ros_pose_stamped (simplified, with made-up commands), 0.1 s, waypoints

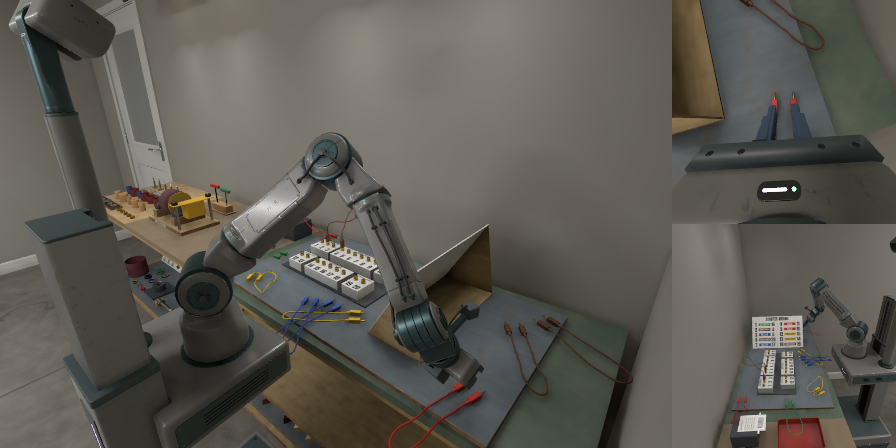R 317 -487 76, 57 -16 -80, -27 -96 0, 20. Base. Camera -260 -674 629, 69 62 -36, 65 -75 -4
pose: {position: {x: 0.3174, y: -0.4868, z: 0.0761}, orientation: {x: 0.940, y: -0.132, z: 0.312, w: 0.044}}
gripper: {position: 0.0199}
base: {forward: 0.0000, left: 0.0000, turn_left: 0.000}

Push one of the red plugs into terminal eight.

pose: {position: {x: 0.3170, y: -0.4924, z: 0.0641}, orientation: {x: 0.935, y: -0.151, z: 0.316, w: 0.053}}
